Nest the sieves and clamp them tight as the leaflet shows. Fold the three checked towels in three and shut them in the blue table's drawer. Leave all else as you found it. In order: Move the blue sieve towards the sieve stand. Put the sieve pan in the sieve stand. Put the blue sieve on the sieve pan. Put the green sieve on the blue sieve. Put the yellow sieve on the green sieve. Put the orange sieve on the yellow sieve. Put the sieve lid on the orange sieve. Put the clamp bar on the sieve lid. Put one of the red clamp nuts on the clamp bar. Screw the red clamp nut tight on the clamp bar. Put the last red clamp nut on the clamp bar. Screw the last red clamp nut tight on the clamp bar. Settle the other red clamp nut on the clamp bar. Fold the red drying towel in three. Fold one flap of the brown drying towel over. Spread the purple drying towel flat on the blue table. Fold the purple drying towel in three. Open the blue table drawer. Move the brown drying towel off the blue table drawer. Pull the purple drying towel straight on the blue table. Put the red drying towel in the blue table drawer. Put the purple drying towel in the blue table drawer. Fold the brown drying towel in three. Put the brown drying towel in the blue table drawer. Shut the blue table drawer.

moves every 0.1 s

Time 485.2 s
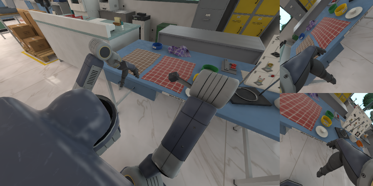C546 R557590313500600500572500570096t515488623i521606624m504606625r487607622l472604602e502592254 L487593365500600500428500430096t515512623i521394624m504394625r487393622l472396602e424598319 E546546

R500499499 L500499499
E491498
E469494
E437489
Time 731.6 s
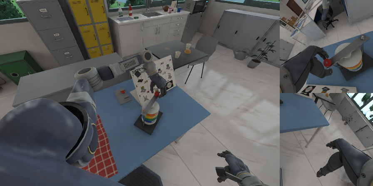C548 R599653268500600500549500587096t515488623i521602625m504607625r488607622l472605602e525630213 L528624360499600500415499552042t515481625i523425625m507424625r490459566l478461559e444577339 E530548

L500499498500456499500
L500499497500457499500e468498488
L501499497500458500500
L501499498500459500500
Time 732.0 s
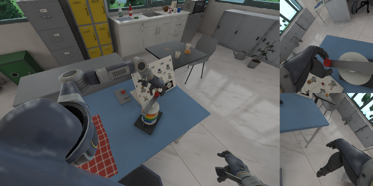C548 R599653268500600500549500587096t515488623i521602625m504607625r488607622l472605602e525630214 L528624360499600500400499491042t515481625i523425625m507424625r490459566l478461559e430577334 E530548

L501499498500460500500e489491497
L501499498500461500500
L501499498500461500500
L502499499500460500500
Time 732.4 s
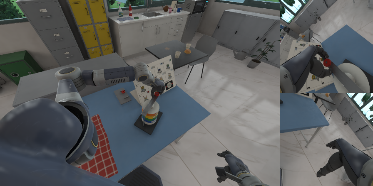C548 R599653268500600500549500587096t515488623i521602625m504607625r488607622l472605602e525630214 L528624359499600500422499437042t515481625i523425625m507424625r490459566l478461559e428573334 E530548

L502499499500459500500
L501499499500457500500e531503512
L501499500501456500500
L501499500501456500500e544504511
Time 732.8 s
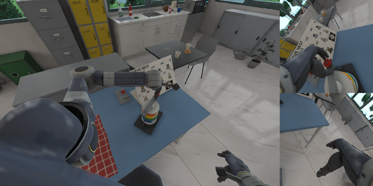C548 R599653268500600500549500587096t515488623i521602625m504607625r488607622l472605602e525631214 L528623360500600500467500406042t515481625i523425625m507424625r490459566l478461559e440574339 E530548

L501499499500456501500
L501500499500456501500e549505506
L501501499499459501500e544500504
L500500499499464501500e536487504
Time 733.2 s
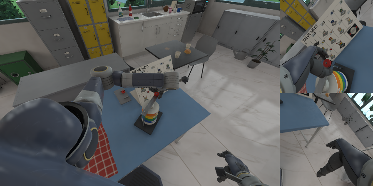C548 R599653268500600500549500587096t515488623i521602625m504607625r488607622l472605602e524630214 L529624360500600499536499407042t515481625i523425625m507424625r490459566l478461559e459576342 E530548

L499499499500474501500e526482503
L499499499500484500500e516482502
L499499499500492500500
hold
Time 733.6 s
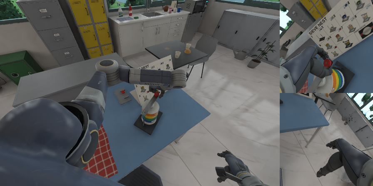C548 R599653268500600500549500587096t515488623i521602625m504607625r488607622l472605602e524630214 L529623360500600500555500417042t515481625i523425625m507424625r490459566l478461559e466569343 E530548

hold
L500500499500500500500t500496500i500502501m500503500
Lt500494500i500510501m500511500
Lt500494500i500511500m500508500
Lt500494500m500506500
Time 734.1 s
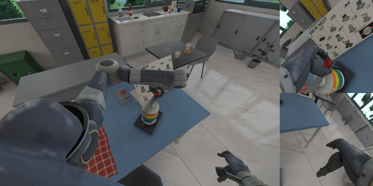C548 R599653268500600500549500587096t515488623i521602625m504607625r488607622l472605602e524630214 L529624360500600500555500417030t515476625i524432626m507431626r490459566l478461559e466569343 E530548

Lt500495499i500502499m500500499
Lt500495499i500504499m500504499l501500500
Lt501488497i499508498m499507497r500500497l501500498
Lt501482495i498512497m499511496
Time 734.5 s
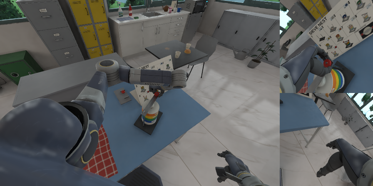C548 R599653268500600500549500587096t515488623i521602625m504607625r488607622l472605602e524630213 L529624360500600500555500417025t515473624i524434626m506432625r490459564l479461558e466569342 E530548

Lt502482494i498512497m499511496r500500497l501500497
Lt502481494i498513496m500512496r500500497
Lm500511496l501499498
Lr500500497l500500498
Lt502482495i498512497l500500498
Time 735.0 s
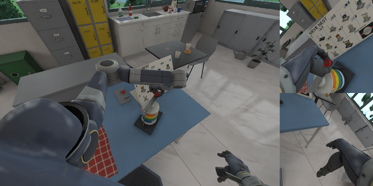C548 R599653268500600500549500587096t515488623i521602625m504607625r488607622l472605602e524630213 L529624360500600500555500417024t515473624i524435625m506433625r490460560l479461555e466569342 E530548

Lr500499497l500500498
L500498498500502500500e498494501
L500499498500505500500t502484495i498511497m500510497r500499498l500499498e498490501
L500499498500511500500t502485496m500509497r500499498e493487501
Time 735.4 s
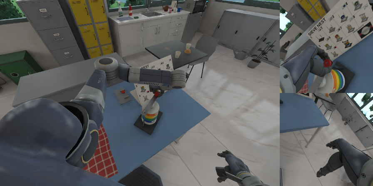C548 R599653268500600500549500587096t515488623i521602625m504607625r488607622l472605602e525631213 L529624360499600500551500414024t516473624i524434626m506433625r490459558l479460552e466567343 E530548

Re501499499 L500499498500517500500t501486496i499510497
L500499498500522499500m500508497r500499499l500499499e480489501
L500499498500526499500t499487496
L500499498500527500500i498509497r499499499
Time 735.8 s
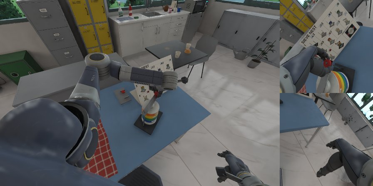C548 R599653268500600500549500587096t515488623i521602625m504607625r488607622l472605602e525631213 L529623360500600500519500402024t516473624i524435626m506434625r490458556l478459551e458562343 E530548

L500499498500527500500e474504497
L500498498500527500500t500484496i498510497
L499498498500527500500t500482495i498511497m500510497
L499499498500528500500t501481495e473498494
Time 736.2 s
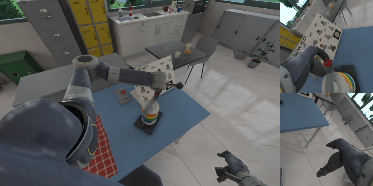C548 R599654268500600500549500587096t515488623i521602625m504607625r488607622l472605602e524630213 L528624359499600500478500402024t516473624i524435626m506434625r489457556l478459551e446564341 E530548

L499499498500527499500t500482495
L499498498500527499500t500483495m500509497e474495493
Re501501500 L499498498500527500500t500485496i499511497
L499499498500527500500t500486496i499510497m500509497
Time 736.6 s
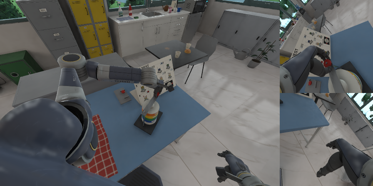C548 R599653268500600500549500587096t515488623i521602625m504607625r488607622l472605602e525631213 L528624359499600500441500419024t516473624i524435626m506433626r489457556l478459551e435561338 E530548

L499499498499527500500m500508497
L498499498499527500500t500487496i498509497
L498499499500527500500t500488497
L499499499500525499500
